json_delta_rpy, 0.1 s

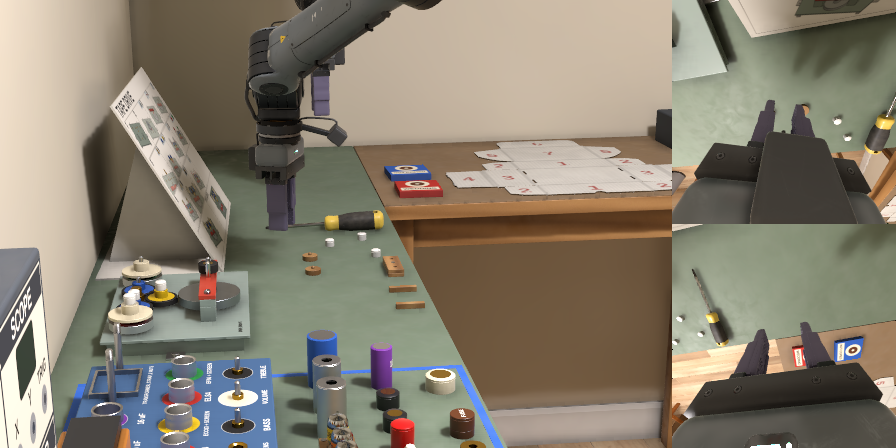R 144 -229 182, 0 0 -100, 1 -100 0, 46. L 230 168 77, 0 0 -100, -33 -94 0, 27. Base. Camera 267 1793 526, -7 -96 -27, -100 8 -2

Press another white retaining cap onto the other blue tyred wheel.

{"left": {"position": {"x": -14.6, "y": -17.8, "z": -2.7}}}
